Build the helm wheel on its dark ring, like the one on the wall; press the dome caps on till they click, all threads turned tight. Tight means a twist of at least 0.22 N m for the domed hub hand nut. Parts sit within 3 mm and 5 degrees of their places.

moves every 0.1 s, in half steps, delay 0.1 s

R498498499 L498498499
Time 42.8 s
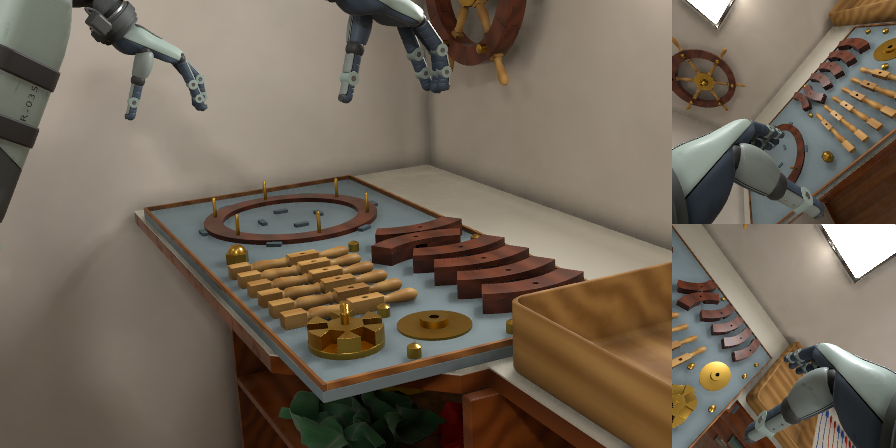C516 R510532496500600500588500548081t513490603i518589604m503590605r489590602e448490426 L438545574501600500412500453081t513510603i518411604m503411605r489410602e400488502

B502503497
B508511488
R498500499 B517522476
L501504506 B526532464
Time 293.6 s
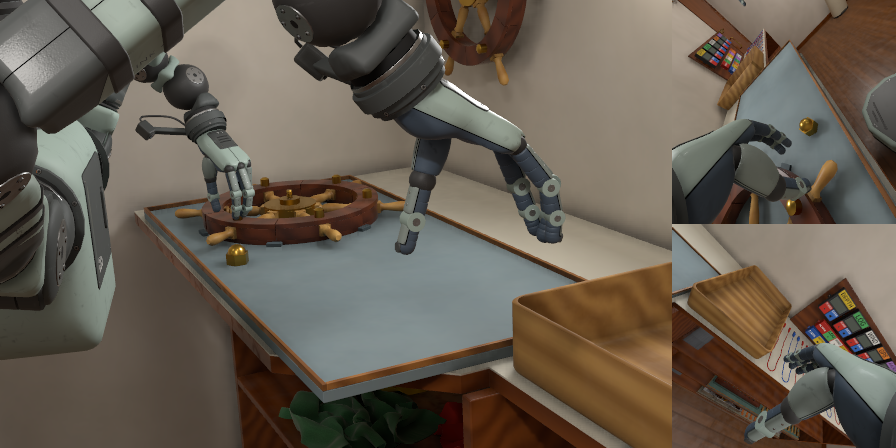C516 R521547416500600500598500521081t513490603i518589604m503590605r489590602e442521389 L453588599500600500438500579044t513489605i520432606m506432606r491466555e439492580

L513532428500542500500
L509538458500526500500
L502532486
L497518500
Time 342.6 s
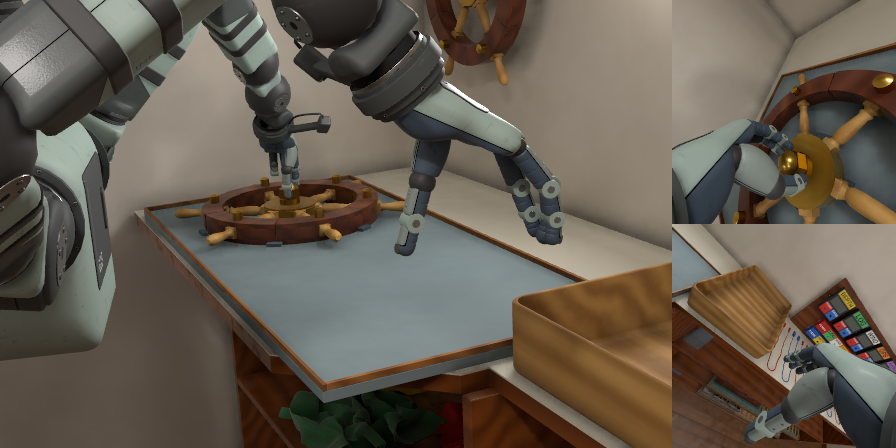C516 R521548416500600500598500521081t513490603i518589604m503590605r489590602e442521389 L472592643499600499497499400030t513483604i520441605m506441606r492466555e455500564

Lt500499500i499500500m500501499
Lt501483496i499507498m499508497r500500499
Lt503467488i498514495m499514493r500500497
L497498500500502500500t505459480i498520492m499520490
L497498500501514498500t505461481i497519493
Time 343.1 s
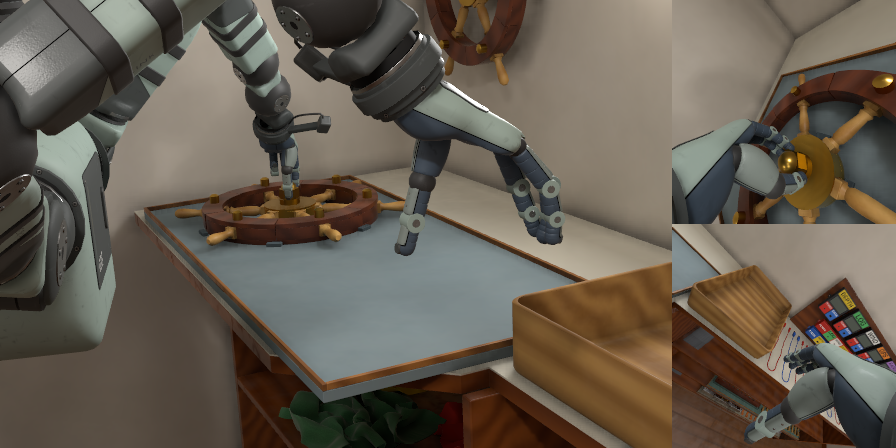C516 R521548416500600500598500521081t513490603i518589604m503590605r489590602e442521389 L472592642499600499497499400025t513480604i520443605m505442605r492466554e455500564

L496496502501530498500t505461481i497520493m499522490r500500498
L497496503500546500500r500500498
L497498503500556500500t503462481r500500498
L499498502500562500500
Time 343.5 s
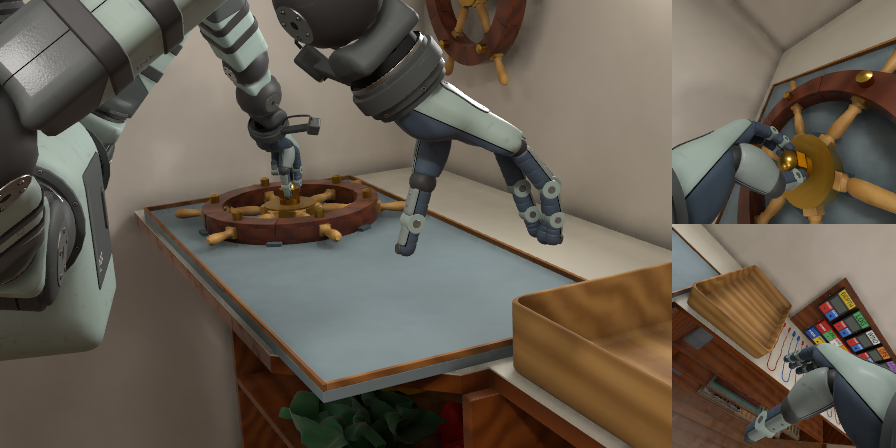C516 R521548416500600500598500521081t513490603i518589604m503590605r489590602e442521389 L472592642499600500473499404023t515480604i521444605m504444605r492466551e450497569

L499498502500562500500t502461480m500520490r500500498
L499498502498562499500
L499498502498562499500
L499498502500564500500t501461480r500499498
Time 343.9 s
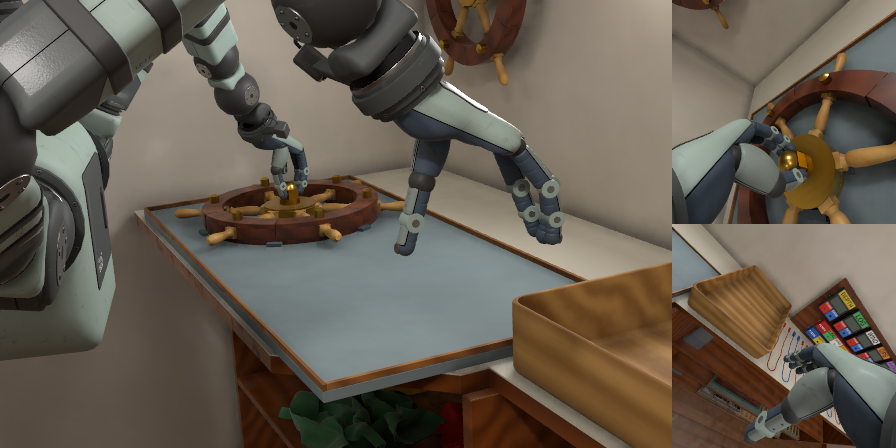C516 R521548416500600500598500521081t513490603i518589604m503590605r489590602e442521389 L472592642500600499434499425023t515480604i521445605m507443605r492466549e441494580

L500498500500564500500
L500498500501562498500
L500498500501562498500
L499498502500562500500t502460480i496518493r500499499
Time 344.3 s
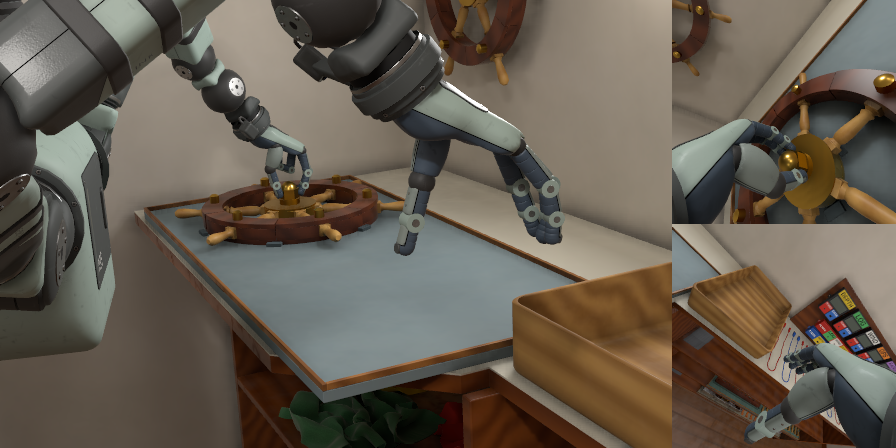C516 R521547416500600500598500521081t513490603i518589604m503590605r489590602e442521389 L472592642500600500408500461023t515480604i521445605m507444605r492465547e433496592

L499498502500564500500
L498498499500564500500
L498498499500560500500
L498498499500546500500
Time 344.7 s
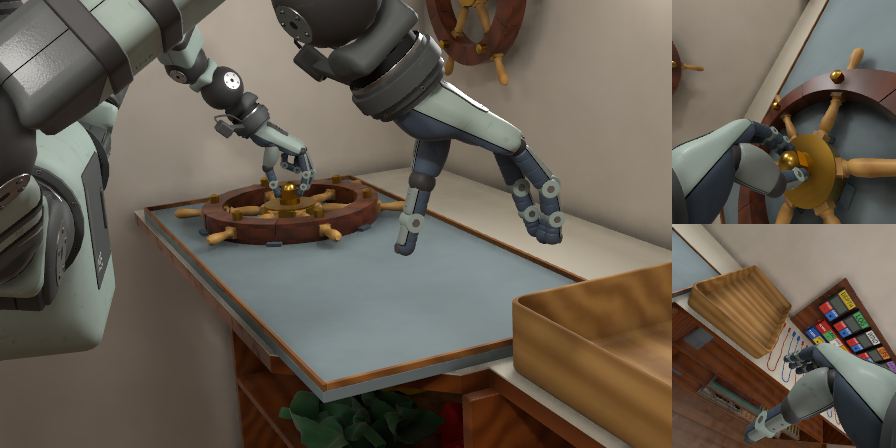C516 R521547416500600500598500521081t513490603i518589604m503590605r489590602e442521389 L472592642500600500400500505024t518480604i520444605m507444605r492464547e429501601

L498498499500532500500t497460480r500499500
L497498497499524502500
L497498497499522502500
L497498497500522500500t493460480m498519491
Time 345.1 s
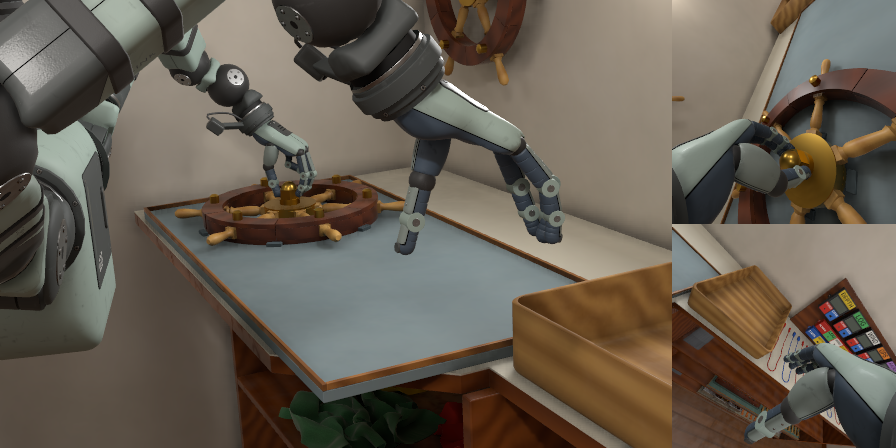C516 R521547416500600500598500521081t513490603i518589604m503590605r489590602e442521389 L473592642500600500404500527023t520480604i520444605m506444605r492464547e428504605

L497498497500522500500
L497498500500494500500
hold
Lt492461480
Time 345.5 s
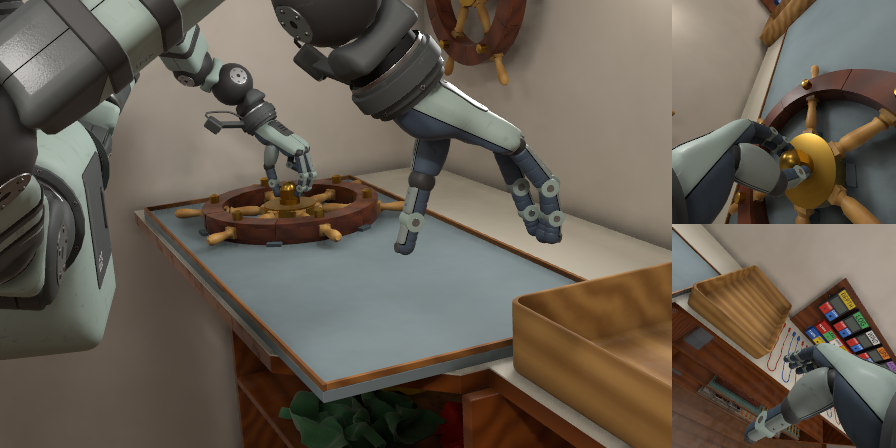C516 R521547416500600500598500521081t513490603i518589604m503590605r489590602e442521389 L472592642500600500405500530023t519480604i520444605m506444605r492463547e428504605

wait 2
L499500502t496476492i499510497m499511496
Lt499498500i500501500m500501500
Lt500501500i500499500m500499500
L499498502
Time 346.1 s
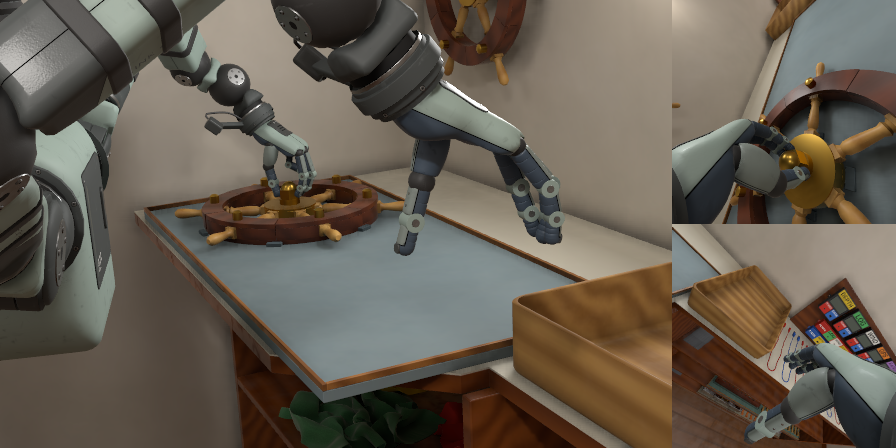C516 R521547416500600500598500521081t513490603i518589604m503590605r489590602e442521389 L472592642500600500404500529025t519481605i520443605m506443606r492463547e428504605

Lt499500500i500499500m500499500
L497494500t499500500m500499500
L498484499t499504500i500496500m500495500
L498470499t496507499i500491499m500491499r500501504
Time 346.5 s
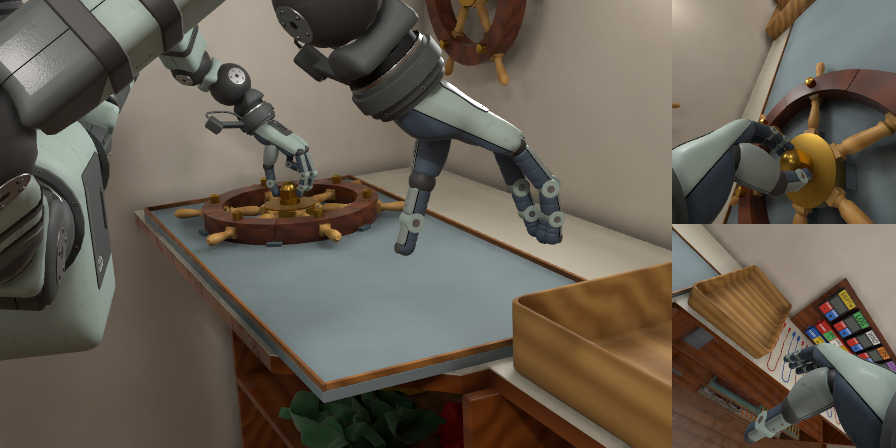C516 R521547416500600500598500521081t513490603i518589604m503590605r489590602e442521389 L472592642500600500404500530029t519483605i520441605m506441606r492463547e428503605

L497444500t494510499i500488499m500490499r500503505e495482481
L493422499t495509500i500488500m499490500r500502506e495478475
L478408505t497509500i500489500m499490500r500501505e489476475
L460408511r500500504e470478486
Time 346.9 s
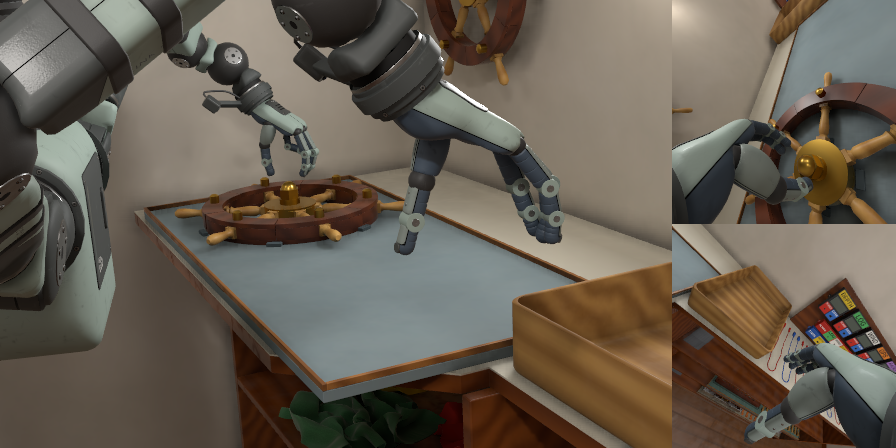C516 R521548416500600500598500521081t513490603i518589604m503590605r489590602e442521389 L472579642500600500405500530051t514493604i520428605m506430605r492466552e426499600

L442412517i500498500e450480495
L431420520
L431428520e443496509
L438436518e463508516
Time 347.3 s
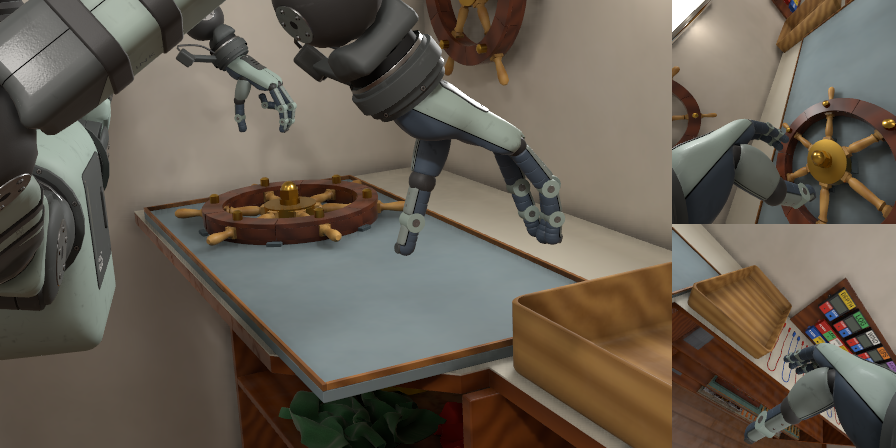C516 R521547416500600500598500521081t513490603i518589604m503590605r489590602e442521389 L460561646500600500405500530060t513497604i520425605m505425605r492466555e415496600

L457456511e486510514
L481480505e496504507
hold
L498500499
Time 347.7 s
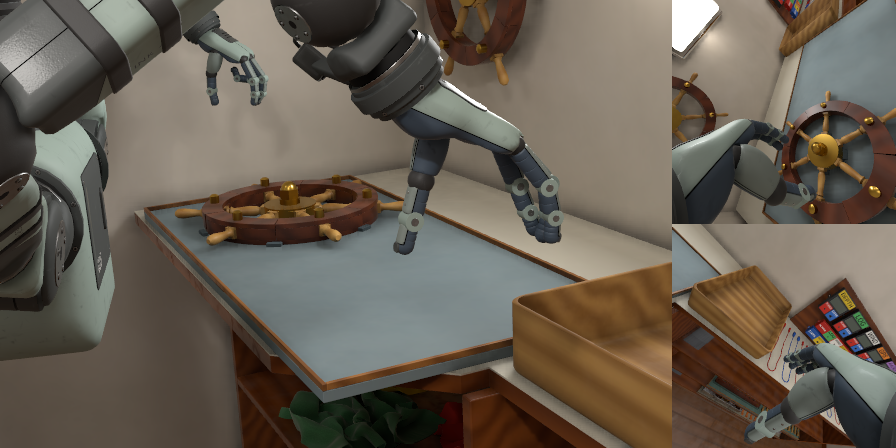C516 R521547416500600500598500521081t513490603i518589604m503590605r489590602e442521389 L453554648500600500405500530060t513497604i520425605m505425605r492466555e413497601

hold
hold
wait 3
L500498497
hold
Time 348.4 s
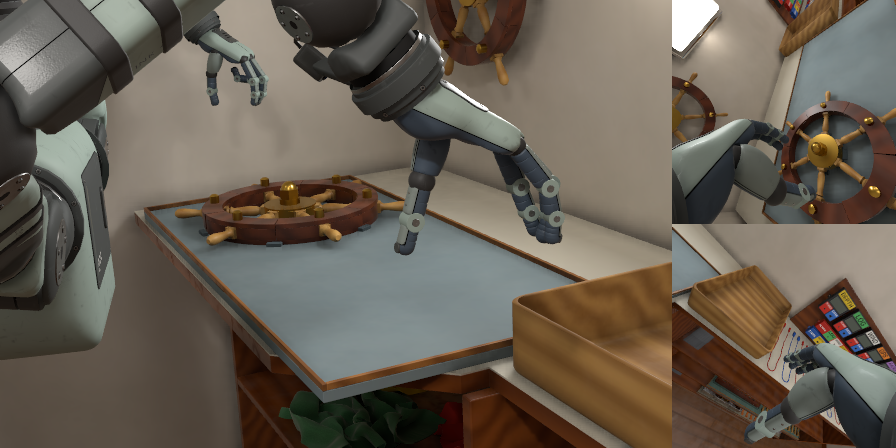C516 R521547416500600500598500521081t513490603i518589604m503590605r489590602e442521389 L453554648500600500405500530060t513497604i520425605m505425605r492466555e413497601

hold
hold
hold
hold
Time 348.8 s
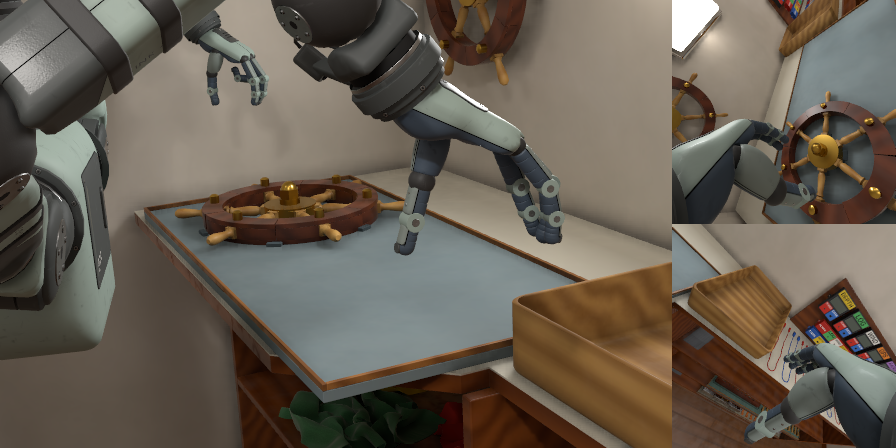C516 R521547416500600500598500521081t513490603i518589604m503590605r489590602e442521389 L453554648500600500405500530060t513497604i520425605m505425605r492466555e413497601

hold
hold
hold
hold
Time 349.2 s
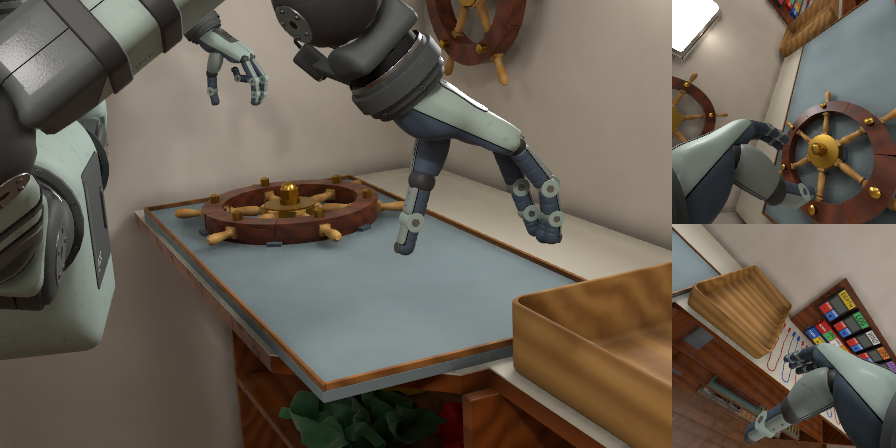C516 R521547416500600500598500521081t513490603i518589604m503590605r489590602e442521389 L453554648500600500405500530060t513497604i520425605m505425605r492466555e413497601

done
